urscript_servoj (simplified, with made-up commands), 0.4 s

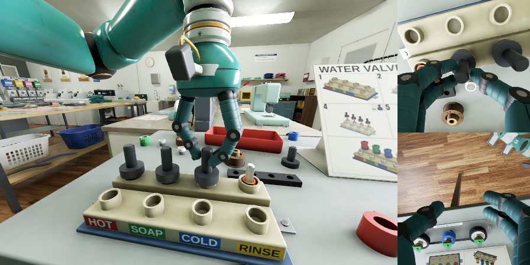R joints 102 89 -65 116 115 -101 -68, 361 -292 242, 1 0 -100, -52 86 0, 49, tips 0 -34 146, 12 33 147, -12 33 147. L joints 67 68 -44 135 -85 101 -168, 314 202 96, 0 -1 -100, -37 93 -1, 15, tips 0 17 145, 12 -16 147, -12 -14 146. Torso joints 484. Base. Camera 172 68 187, 66 70 -28, 73 -68 0
right: servoj([1.7717, 1.5505, -1.1417, 2.0242, 2.0113, -1.7612, -1.1810])
right: rq_move(155)
right: set_thumb([0.000, -0.034, 0.146])
right: set_index([0.012, 0.033, 0.147])
right: set_middle([-0.012, 0.033, 0.147])
left: servoj([1.1722, 1.1955, -0.7602, 2.3490, -1.4767, 1.7586, -2.9409])
left: rq_move(224)
left: set_thumb([0.000, 0.017, 0.145])
left: set_index([0.012, -0.016, 0.147])
left: set_middle([-0.012, -0.014, 0.146])
set_torso([0.484])
set_base([0.000, 0.000, 0.0000])

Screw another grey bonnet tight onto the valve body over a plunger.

right: rq_move(154)
right: set_thumb([0.000, -0.035, 0.146])
left: servoj([1.1745, 1.1979, -0.7635, 2.3506, -1.4774, 1.7550, -2.7805])
left: rq_move(218)
left: set_index([0.012, -0.017, 0.146])
left: set_middle([-0.012, -0.018, 0.146])
set_base([0.000, 0.000, 0.0003])
